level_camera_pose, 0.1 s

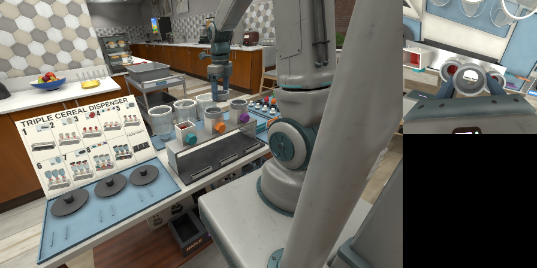R 62 240 726, -1 100 0, 60 0 80, 72. Base. Camera 502, -4 50 86, 100 7 0
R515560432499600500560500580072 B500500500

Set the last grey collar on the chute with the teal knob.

R504560422499600500540500592064
